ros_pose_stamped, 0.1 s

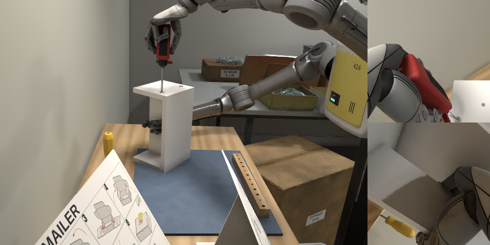R 769 -118 139, 77 64 -3, -64 77 -1, 20, tips 15 24 131, 23 66 131, 7 55 131, -11 64 130. L 735 -60 430, 2 -9 -100, -99 12 -3, 35, tips 14 -25 133, 25 -76 135, 7 -76 135, -11 -46 60. Base. Camera 805 1023 590, -13 -93 -35, -99 12 6
right_pose: {position: {x: 0.7689, y: -0.1180, z: 0.1394}, orientation: {x: -0.248, y: 0.673, z: 0.233, w: 0.657}}
right_gripper: {position: 0.0198}
right_thumb: {thumb_x: 0.0146, thumb_y: 0.0244, thumb_z: 0.1311}
right_index: {index_x: 0.0234, index_y: 0.0659, index_z: 0.1308}
right_middle: {middle_x: 0.0067, middle_y: 0.0550, middle_z: 0.1310}
right_ring: {ring_x: -0.0106, ring_y: 0.0640, ring_z: 0.1302}
left_pose: {position: {x: 0.7354, y: -0.0601, z: 0.4301}, orientation: {x: 0.663, y: -0.747, z: 0.040, w: 0.023}}
left_gripper: {position: 0.0351}
left_thumb: {thumb_x: 0.0144, thumb_y: -0.0248, thumb_z: 0.1334}
left_index: {index_x: 0.0248, index_y: -0.0765, index_z: 0.1352}
left_middle: {middle_x: 0.0072, middle_y: -0.0758, middle_z: 0.1346}
left_ring: {ring_x: -0.0110, ring_y: -0.0463, ring_z: 0.0603}
base: {forward: 0.0000, left: 0.0000, turn_left: 0.000}

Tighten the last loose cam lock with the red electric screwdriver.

right_pose: {position: {x: 0.7695, y: -0.1180, z: 0.1349}, orientation: {x: -0.250, y: 0.673, z: 0.236, w: 0.655}}
right_gripper: {position: 0.0047}
right_thumb: {thumb_x: 0.0075, thumb_y: 0.0664, thumb_z: 0.1161}
right_index: {index_x: 0.0224, index_y: 0.0522, index_z: 0.1270}
right_middle: {middle_x: 0.0061, middle_y: 0.0485, middle_z: 0.1284}
right_ring: {ring_x: -0.0106, ring_y: 0.0618, ring_z: 0.1299}
left_pose: {position: {x: 0.7374, y: -0.0600, z: 0.4101}, orientation: {x: 0.630, y: -0.775, z: 0.034, w: 0.024}}
left_gripper: {position: 0.0207}
left_thumb: {thumb_x: 0.0204, thumb_y: -0.0718, thumb_z: 0.1134}
left_index: {index_x: 0.0231, index_y: -0.0504, index_z: 0.1270}
left_middle: {middle_x: 0.0054, middle_y: -0.0516, middle_z: 0.1247}
left_ring: {ring_x: -0.0110, ring_y: -0.0461, ring_z: 0.0601}
base: {forward: -0.0001, left: 0.0000, turn_left: 0.000}
